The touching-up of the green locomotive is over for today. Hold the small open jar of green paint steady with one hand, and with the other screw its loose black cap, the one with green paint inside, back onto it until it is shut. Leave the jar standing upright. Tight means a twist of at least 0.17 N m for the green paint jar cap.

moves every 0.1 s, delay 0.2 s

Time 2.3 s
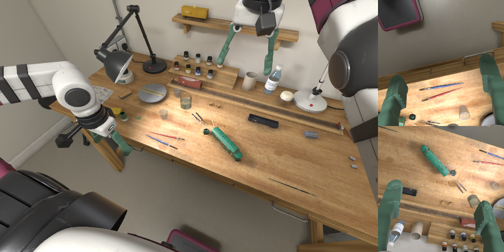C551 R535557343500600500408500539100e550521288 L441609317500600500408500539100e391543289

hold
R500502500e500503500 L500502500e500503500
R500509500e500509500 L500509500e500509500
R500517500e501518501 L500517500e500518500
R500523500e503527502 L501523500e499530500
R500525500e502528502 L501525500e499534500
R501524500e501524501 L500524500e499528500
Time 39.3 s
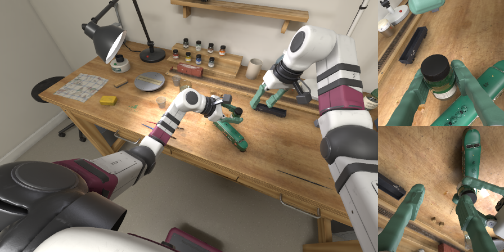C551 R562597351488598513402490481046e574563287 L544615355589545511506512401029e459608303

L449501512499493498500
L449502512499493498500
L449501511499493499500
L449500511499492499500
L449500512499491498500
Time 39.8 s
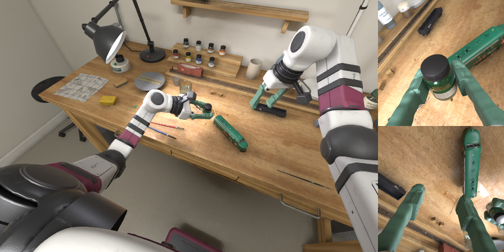C551 R562597351488598513402490481046e574563287 L519616361589542520518510402029e441609300

L449499512499490497500
L448498513499489497500
L448498514499488497500
L449499516499488497500
L449500517500486497500
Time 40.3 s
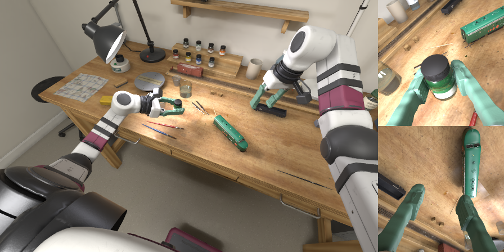C551 R562597351488598513402490481046e574563287 L490615367585539534534507406029e420603294

L449501518500485497500
L449502518500484497500
L448504517500483498500
L448506516499482498500
L448508515499482498500
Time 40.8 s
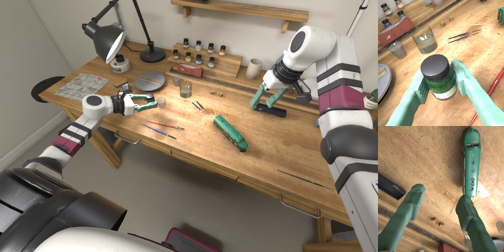C551 R562597351488598513402490481046e574563287 L462615376576535554557503418029e407597288

L448510514500482499500
L448512512499483500500
L455515509499484501500
L465519507499487501500
L477521506499491500500
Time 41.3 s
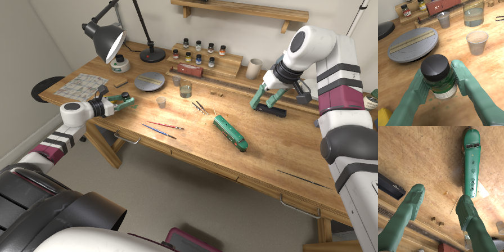C551 R562597351488598513402490481046e574563287 L431621384555535576581500442029e402594282

L489521505500495500500
L497518503
L500513502
R500499499 L500508501
L500504500
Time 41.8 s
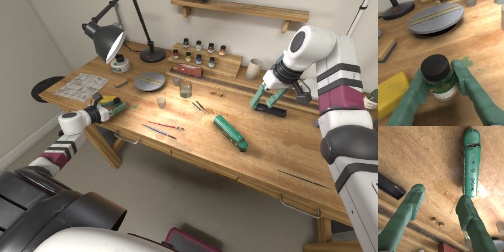C551 R562597351488598513402490482046e574563287 L423630386546535581587500451029e406598283

L500502499
hold
hold
hold
L500499500500500500518
